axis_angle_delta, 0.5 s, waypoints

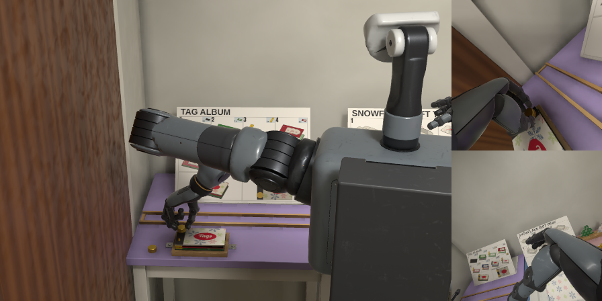R 489 -93 1213, 12 86 -50, 99 -15 -1, 96, tips 17 -13 122, 29 106 123, 6 107 125, -18 107 121. L 440 543 855, -1 0 -100, 6 -100 0, 17, tips 17 -31 123, 25 -64 124, 6 -64 124, -13 -41 58. Base. Camera -1015 39 1787, 88 23 -42, 24 -97 -1

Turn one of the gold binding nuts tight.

right position: 0.1 0.1 0.0; rotation: -0.73 0.39 -0.57 0.1
left position: -0.3 -0.1 -0.3; rotation: -0.02 0.00 -1.00 53.6; gripper: 0.2; thumb: 0.0 -0.7 -0.2; index: 0.0 0.3 -0.1; middle: 0.0 0.4 -0.1; ring: 0.0 0.0 0.2
base: 0.0 0.0 0.0
